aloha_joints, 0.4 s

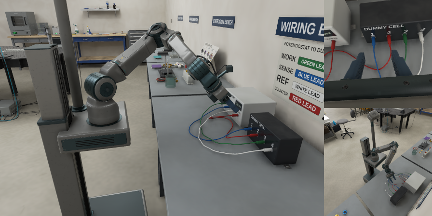R joints -29 57 -83 117 -71 -65 -92, 597 -219 1021, 68 -8 -73, -12 -99 0, 50. Torso joints 530. Base. Camera 140 -969 1375, 19 90 -40, 98 -21 -1
[-0.514, 0.994, -1.455, 2.043, -1.244, -1.134, -1.609, 0.46, 0.530, 0.000, 0.000, 0.000]

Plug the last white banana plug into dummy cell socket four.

[-0.801, 0.933, -1.600, 2.173, -1.298, -1.058, -1.512, 0.53, 0.530, 0.000, 0.000, 0.000]
